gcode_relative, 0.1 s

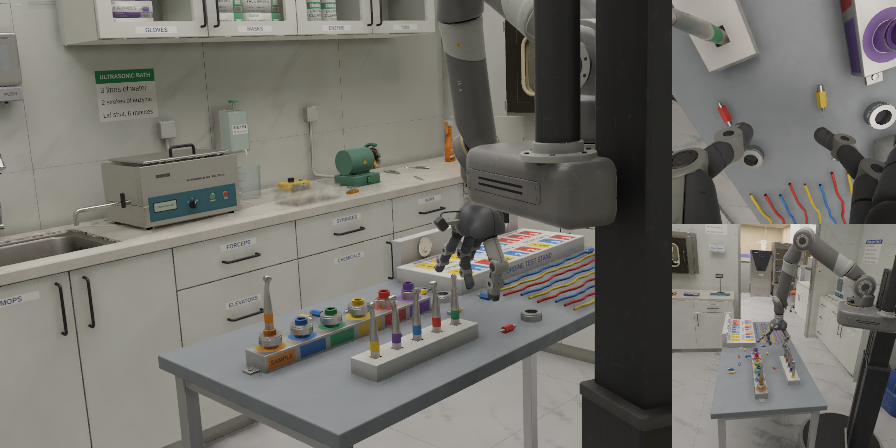R 517 -48 895, 0 0 -100, 100 3 0, 72, tips 0 -49 176, 30 125 157, 0 47 178, -30 124 157. Base. Camera -856 693 1338, 94 -30 -19, -31 -95 -6

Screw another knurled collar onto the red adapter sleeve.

G91 G1 X-10.0 Y-18.6 Z-5.0 A0.1 B-0.5 C3.1 S73.2
